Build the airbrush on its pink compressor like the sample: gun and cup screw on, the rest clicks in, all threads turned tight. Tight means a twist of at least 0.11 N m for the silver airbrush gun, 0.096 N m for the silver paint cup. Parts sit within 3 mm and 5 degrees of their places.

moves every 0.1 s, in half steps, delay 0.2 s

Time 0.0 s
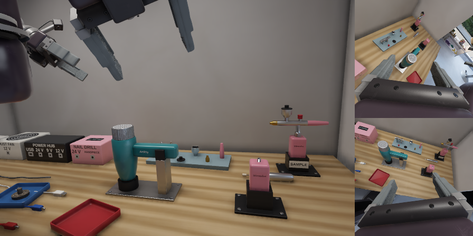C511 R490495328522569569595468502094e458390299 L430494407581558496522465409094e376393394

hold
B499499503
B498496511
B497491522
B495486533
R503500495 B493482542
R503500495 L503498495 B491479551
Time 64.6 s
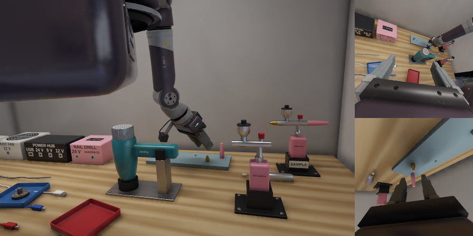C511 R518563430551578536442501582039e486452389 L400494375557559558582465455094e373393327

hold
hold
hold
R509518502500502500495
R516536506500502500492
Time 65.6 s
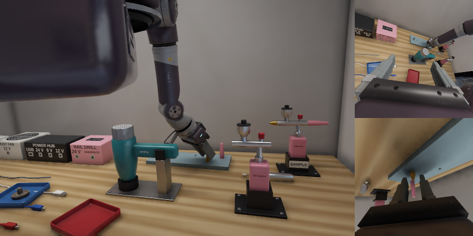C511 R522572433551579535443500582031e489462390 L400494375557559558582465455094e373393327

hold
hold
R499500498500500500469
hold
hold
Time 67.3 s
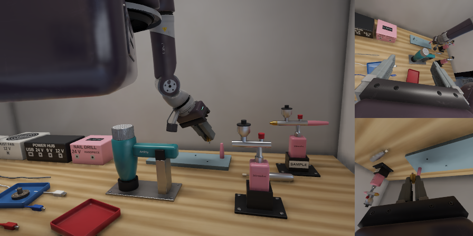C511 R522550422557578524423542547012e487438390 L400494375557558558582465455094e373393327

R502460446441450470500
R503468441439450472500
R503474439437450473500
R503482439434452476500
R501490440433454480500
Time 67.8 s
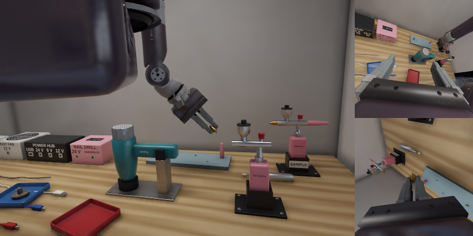C511 R523541409568573512429569485012e483432390 L400494375557558558582465455094e373393327

R501498440433456482500
R502502437433458482500
R501506434436462484500
R497508433443466486500
R495508439463476491500
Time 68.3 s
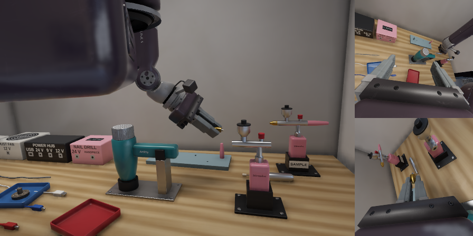C511 R523540393577564499460547421012e479434391 L400494375557559558582465455094e373393327

R491508451483488496500
R494506470
hold
R501500498500502500500
hold
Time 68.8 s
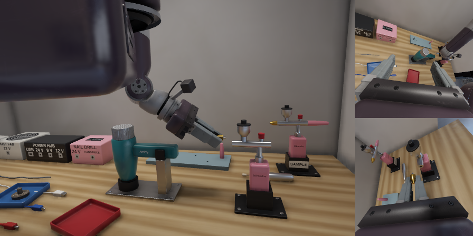C511 R522543381581559496475528407012e474440393 L399494375557558558582464455094e373393327

R500498500
hold
R499498496
R500502485
R502506475500502500500
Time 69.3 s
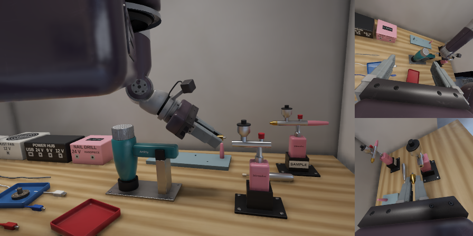C511 R522543381581559496475528407012e474440393 L400494375557558558582465455094e373393327

R503506470
R504504474502502499500
R508502481
R512500491500502500500
R511496493501502502500
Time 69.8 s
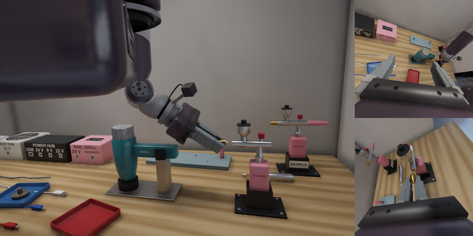C511 R523544375581559495474529408012e475443392 L400494375557558558582465455094e373393327

R509494496503500503500
R512496497514500498500
R512498497529500492500
R510500499535500491500
R513500501537502490500
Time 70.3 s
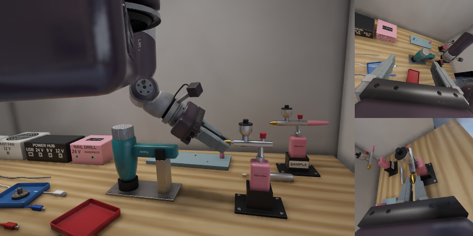C511 R525544375581558501474539412012e477444392 L399494375557558558582464455094e373393327

R515500500537502490500
R516500500533502491500
R516500498521500494500
hold
hold
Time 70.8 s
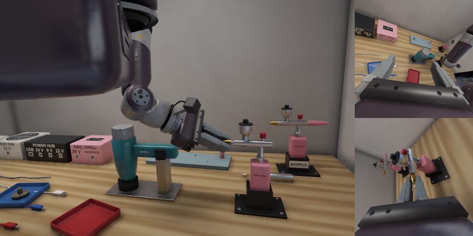C511 R526543375586549517478564427013e475451391 L399494375557558558582464455094e373393327

hold
R510502497485500504500
R509504496469500508500
R509504494465500509500
R509504494465500509500
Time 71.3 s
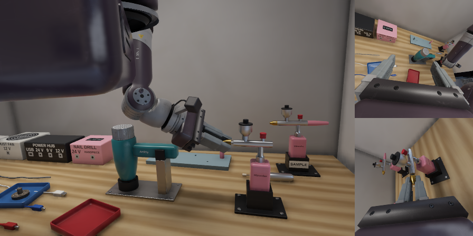C511 R526543375584553511476556421013e477448391 L399494375557558558582464455094e373393327

R507504494463498510500
R507502494470498510500
R508502498495500503500
R508500500521500494500
R509500502532500490500
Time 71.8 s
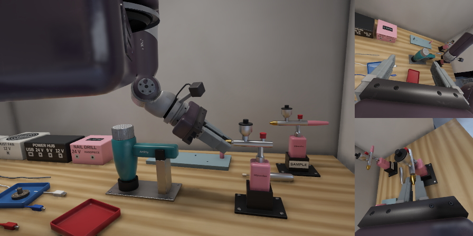C511 R526544374580560498472533410013e480442392 L399494375557558558582464455094e373393327

R509500502535502491500
R511500501535502491500
R513500501533500491500
R512502499521500494500
R512502499
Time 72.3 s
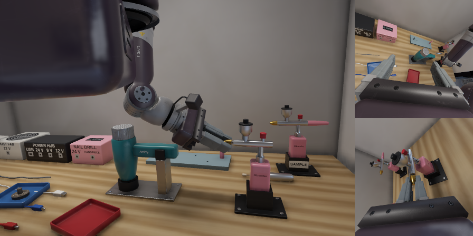C511 R526543375585550515477562425013e476450391 L399494375557558558582464455094e373393327

hold
hold
R516504498
R520504497
R524504496
R526504495
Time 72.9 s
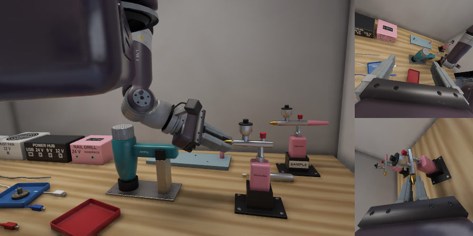C511 R526543375586549516477564427013e477451391 L399494375557558558582464455094e373393327

hold
R522504496
hold
hold
R510504497501502496500
R498502499500502494500
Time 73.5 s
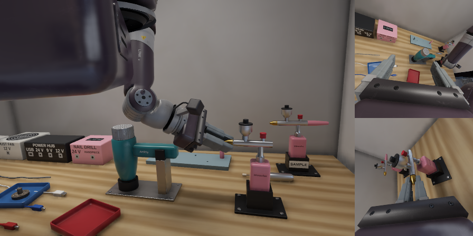C511 R527543375586549517477564427013e478451391 L398494375557558558582464455094e374393327

R496502499
R496502499500500500514
hold
hold
hold
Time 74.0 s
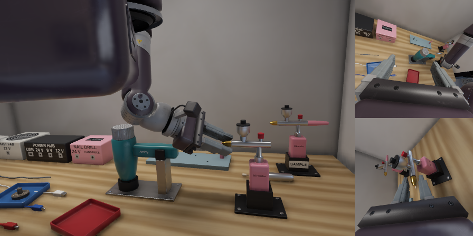C511 R527544375587547516478565427027e474453391 L400494375557559558582465455094e374393327

R496496499
R477490500
R456488497497498505500
R449494495490496523500
R451504494481492546473
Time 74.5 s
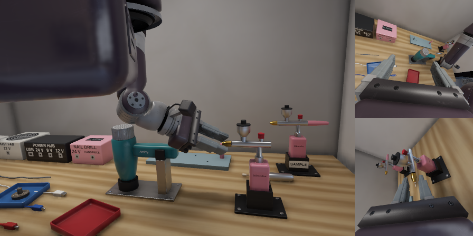C511 R523543375587547516478565427027e470452390 L400494375557559558582465455094e373393327

R455512495475484562500
R458510498475474571500
R458500507479462570500
R463490508480456567500
R488492493475466564500
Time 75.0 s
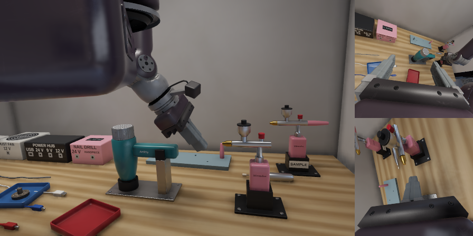C511 R510544375551585515467535413000e478431387 L399494375557558558582464455094e373393327

R519496477472480559500
R541502473478496541500
R545504476485506521500
R526504487492506510500
R507500494497502503500
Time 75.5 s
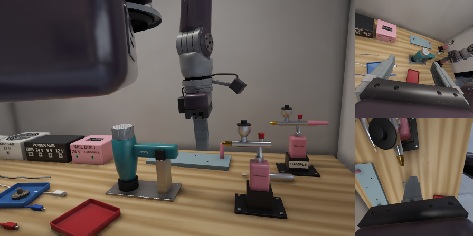C511 R512544372503600503475503403000e510417373 L400494375557558558582465455094e373393327

hold
hold
R504498507
R511500518
R511500520
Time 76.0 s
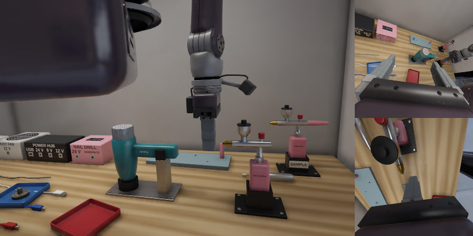C511 R515544372500600500473500404000e514417371 L400494375557558558582465455094e373393327

R512498515500502500500
R518496506
R526494495
R527494491
R521498493
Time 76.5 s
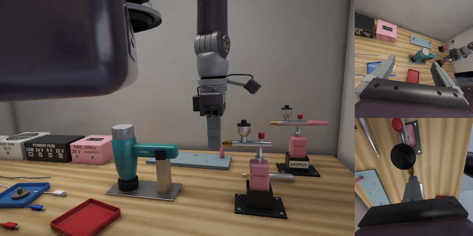C511 R520544375500600500472500404000e516417370 L400494375557559558582465455094e373393327

R518500497
hold
hold
R519500495
R521500494
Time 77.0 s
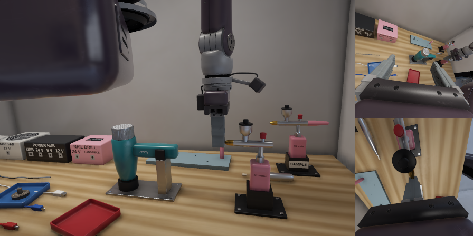C511 R520544374500600499472499404000e518417369 L398494376557558558582464456094e373393327

hold
hold
hold
R507498502
R510500497501500502510
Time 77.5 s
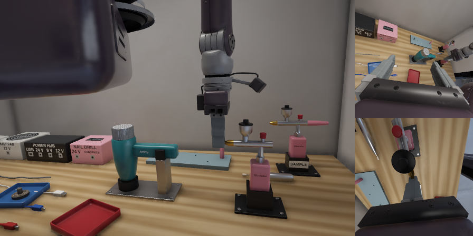C511 R520544374499600498473498404000e518417369 L398494376557558558582464455094e374393326

R511502495501498502505
hold
hold
hold
R510502506505500497500
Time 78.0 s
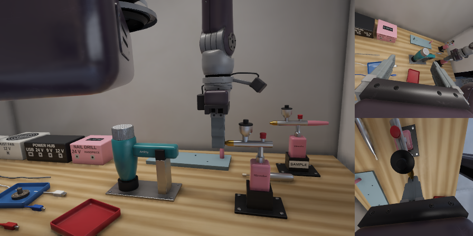C511 R520544373498600497473497404001e518417369 L399494375557558558582464455094e374393327

R503500512507496496505
R486496518509490494500
R472490526513490493512
R475492540524504488500
R487498553536522487510
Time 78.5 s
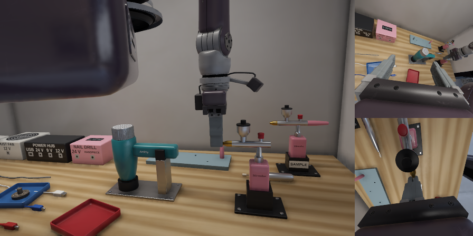C511 R518543376501600502477502403012e515416370 L400494375557559558582465455094e374393327

R495502559542544493500
R497504559543562505510
R499506558544574518500
R502508562544578528508
R508514570546578535500
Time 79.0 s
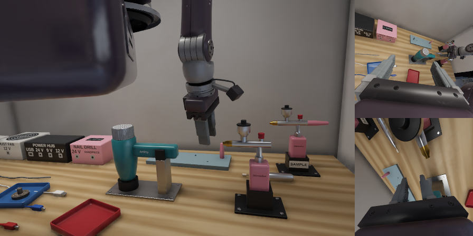C511 R516544393513593534439535429032e509421375 L400494375557558558582465455094e373393327

R519520580549578539500
R532526583547570539500
R542532582544558536500
R550534580542548535500
R551536578541542531500
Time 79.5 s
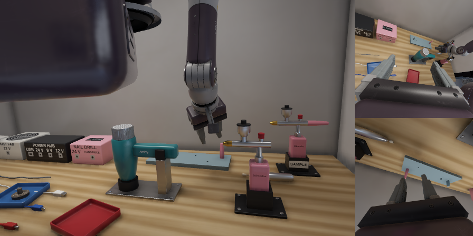C511 R523550414517577562403523498040e514437380 L400494375557558558582465455094e373393327

R543536569535530524500
R532536558527520516500
R522534546517510508500
R513530534507504502500
R506516517
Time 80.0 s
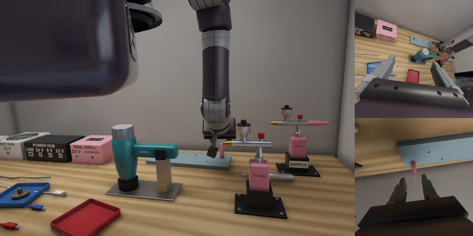C511 R533560431521562576403501525040e518453381 L400494375557559558582465455094e373393327

hold
hold
hold
hold
hold
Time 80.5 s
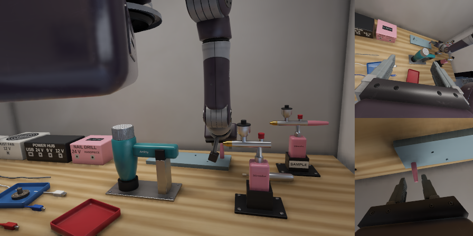C511 R535563435521561577403501526040e518459382 L400494375557559558582465455094e373393327

R498498499
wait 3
R495514505501500502497
R493532514502502501500
R496538517502502499495
R503532518500500500500
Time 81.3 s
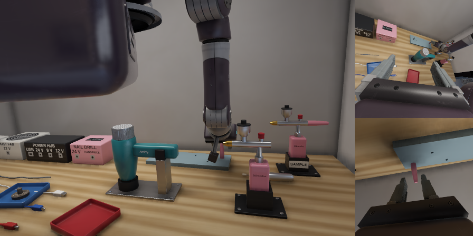C511 R534564435521561577403500526037e517461382 L400494375557559558582465455094e373393327

R503520512
R501510504
hold
hold
R498498499500500500468
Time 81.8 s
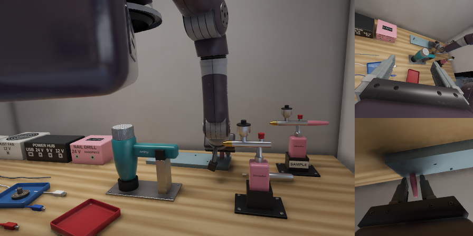C511 R535572440521560577404499526032e516470383 L400494375557559558582465455094e373393327

hold
hold
R499498498
hold
hold
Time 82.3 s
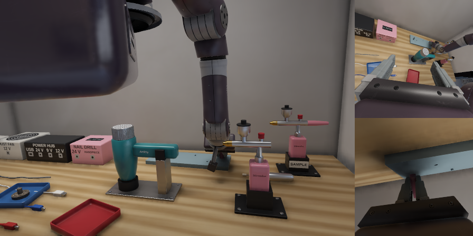C511 R535572440521560577404499526014e516470383 L400494375557559558582465455094e373393327

R499472498
R501446496501502502500
R504424484501504510500
R508414469502506522500
R518416452504510538500
R525426438502512549500
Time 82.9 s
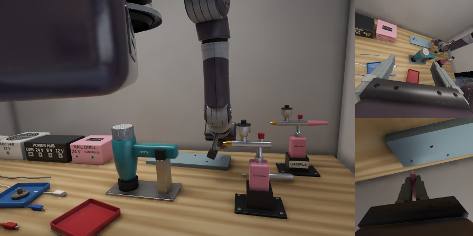C511 R536558437518562577405492529014e519454382 L400494376557559558582465455094e373393327

R528430431502514555500
R527434429502516557500
R527436427503516559500
R527440423501516560500
R531452420500516562500
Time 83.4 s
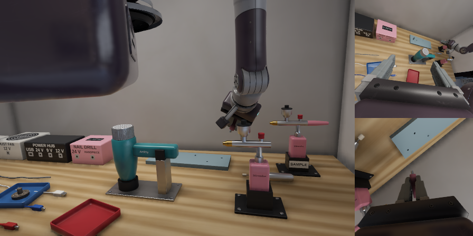C511 R543539419498563578426447541014e534435365 L400494375557558558582465455094e373393327

R533466413496516563500
R536482408492516564500
R538496407487516563500
R536510408485514562500
R534516408484512558500
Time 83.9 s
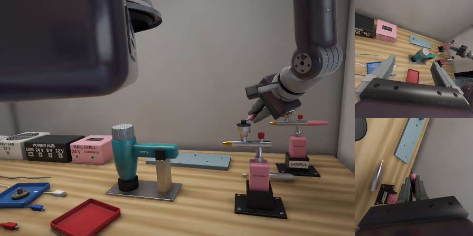C511 R553532396474558577474419552014e548432343 L400494375557558558582465455094e373393327

R528520410484512552500
R522520416486510543500
R509516432492506527500
R497514447495502514500
R494508470
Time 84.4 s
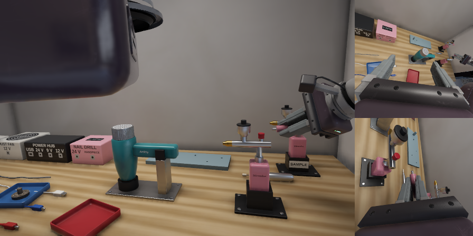C511 R559537373457551574514422562014e556444326 L400494375557558558582465455094e373393327

hold
R496498501500500500500
hold
R498500499
R494508493
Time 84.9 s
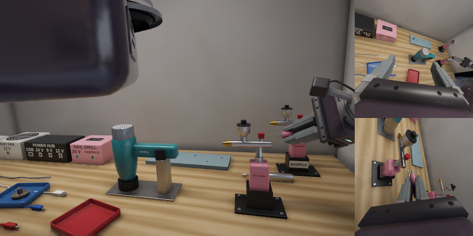C511 R559538370456551574516423562014e556445324 L400494375557558558582465455094e373393327

R489516488
R487518489
R487516491
R486510495
R484502500
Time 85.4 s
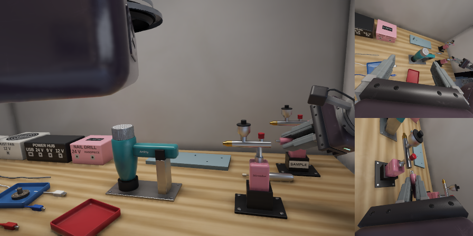C511 R557542367456551574516423562014e557448322 L400494375557558558582465455094e373393327

R484496502499498498500
R488496503497498497500
R490498503484500500500
R488500501470502506500
R490500501467500507500
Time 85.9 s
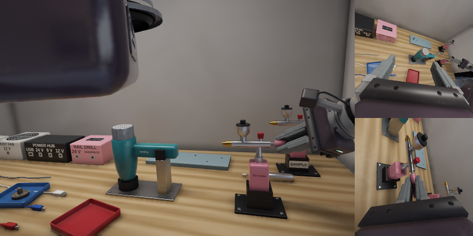C511 R554543368457555571515427566014e556446324 L400494375557558558582465455094e373393327

R494500500465500507500
R494500500463500508500
R494500500467502507500
R494500502481502505500
hold
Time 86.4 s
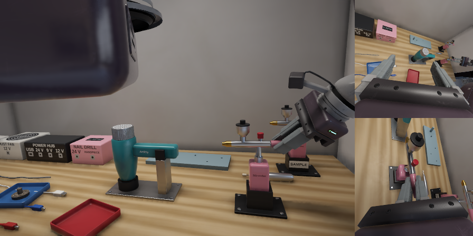C511 R552543368452572550520453586014e553438333 L400494375557558558582465455094e373393327

hold
R490502503
R485504504
R479506507
R473508509
